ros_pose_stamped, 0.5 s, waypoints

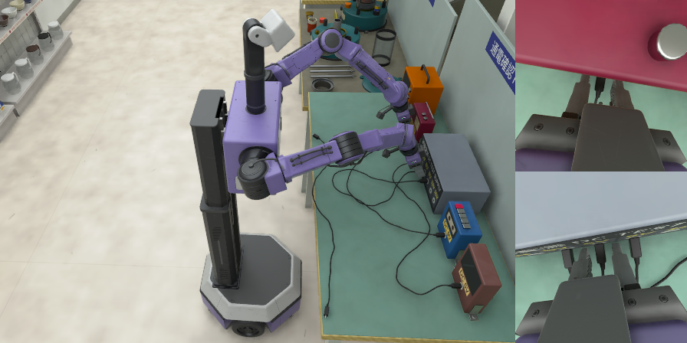R 673 78 50, 50 1 -86, 3 -100 0, 32. L 667 329 52, 42 2 -91, 4 -100 0, 32. Base. Camera 166 -1090 1204, -7 70 -71, 100 8 -2
right_pose: {position: {x: 0.6727, y: 0.0784, z: 0.0500}, orientation: {x: -0.965, y: -0.013, z: -0.260, w: 0.004}}
right_gripper: {position: 0.0318}
left_pose: {position: {x: 0.6667, y: 0.3288, z: 0.0521}, orientation: {x: -0.976, y: -0.017, z: -0.218, w: 0.004}}
left_gripper: {position: 0.0318}
base: {forward: 0.0000, left: 0.0000, turn_left: 0.000}

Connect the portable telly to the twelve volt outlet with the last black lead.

right_pose: {position: {x: 0.6504, y: 0.0742, z: 0.0719}, orientation: {x: -0.966, y: -0.013, z: -0.260, w: 0.004}}
left_pose: {position: {x: 0.6469, y: 0.3290, z: 0.0695}, orientation: {x: -0.976, y: -0.022, z: -0.217, w: 0.005}}
base: {forward: -0.0001, left: 0.0000, turn_left: 0.000}
